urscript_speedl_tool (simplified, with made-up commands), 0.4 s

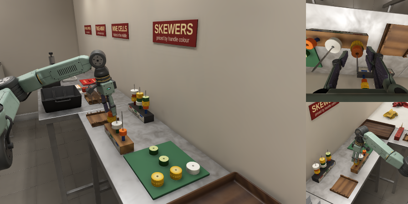R -196 363 870, 14 99 10, -56 0 83, 50. Camera 489, 0 35 94, 100 0 0

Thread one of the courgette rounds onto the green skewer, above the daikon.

speedl(in_tool([-0.127, -0.064, -0.094, 0.00, 0.00, 0.00]), a=5)
rq_move(148)
